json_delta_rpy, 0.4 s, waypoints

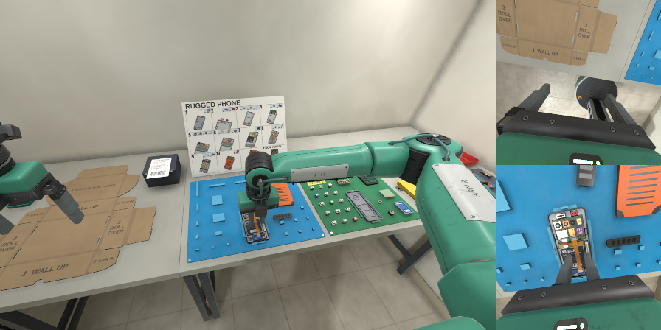R 498 -116 30, 1 0 -100, 0 -100 0, 23. L 432 324 236, 0 0 -100, 0 -100 0, 110. Base. Camera 140 -16 550, 77 -15 -62, -19 -98 0

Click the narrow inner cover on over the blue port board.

{"right": {"position": {"x": 15.0, "y": -90.6, "z": -0.9}, "rotation": {"roll": -0.2, "pitch": 0.2, "yaw": -0.8}, "grip": 0.69}, "left": {"position": {"x": -0.6, "y": -0.6, "z": 0.3}, "rotation": {"roll": 0.0, "pitch": -0.1, "yaw": 0.0}}, "base": {"forward": 0.0, "left": -0.1, "turn_left": 0.0}}
